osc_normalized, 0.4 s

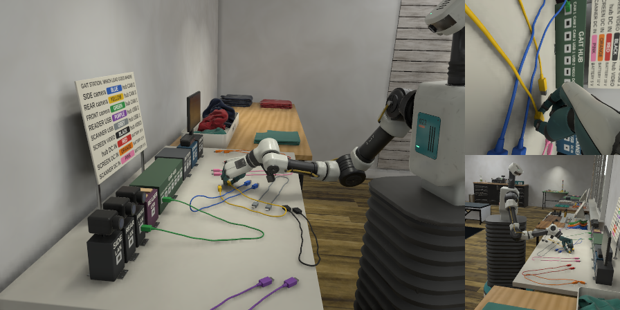R 525 -510 813, 17 -65 -75, 97 25 0, 1, tips 15 35 124, 16 59 125, 6 44 72, -10 40 64, -21 39 58. Base. Camera 732 821 1325, -15 -95 -28, -99 15 2

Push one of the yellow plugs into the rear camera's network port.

[0.010, 0.029, 0.223, -0.018, 0.019, 0.048, 1.00, -0.013, -0.072, 0.045, -0.015, 0.074, 0.051, 0.001, 0.003, -0.025, 0.001, 0.000, -0.026, -0.003, 0.005, -0.017, 0.000, 0.000, 0.000]
